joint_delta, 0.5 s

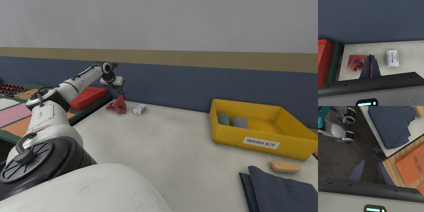R joints 98 74 -59 118 109 -112 -40, 359 -324 222, 15 10 -98, 99 -1 15, 50. L joints 103 102 -87 61 77 -67 4, 320 868 136, 42 43 -80, 72 -70 0, 5. Torso joints 284. Base. Head 57 29. Camera 119 76 461, 47 74 -48, 84 -54 0

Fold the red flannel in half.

R499501500501500501499500 L561525615561417380487501 B500500500
